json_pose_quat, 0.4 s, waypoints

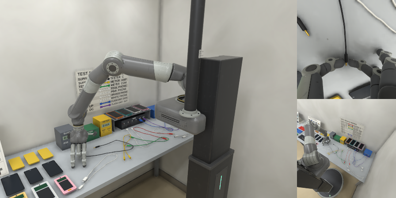R 531 407 13, -4 3 -100, -85 53 5, 9, tips 0 -18 158, 30 97 175, 0 15 161, -30 97 175. Base. Camera -559 854 721, 71 -64 -30, -67 -74 1
{"arm": {"position": [0.531, 0.407, 0.013], "rotation": [0.012, 0.483, -0.875, -0.025], "gripper": 0.009, "thumb": [0.000, -0.018, 0.158], "index": [0.030, 0.097, 0.175], "middle": [0.000, 0.015, 0.161], "ring": [-0.030, 0.097, 0.175]}, "base": [0.000, 0.000, 0.000]}

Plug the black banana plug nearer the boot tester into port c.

{"arm": {"position": [0.531, 0.407, 0.012], "rotation": [0.009, 0.483, -0.876, -0.015], "gripper": 0.028, "thumb": [0.000, -0.026, 0.158], "index": [0.030, 0.123, 0.159], "middle": [0.000, 0.024, 0.160], "ring": [-0.030, 0.123, 0.159]}, "base": [0.000, 0.000, 0.001]}
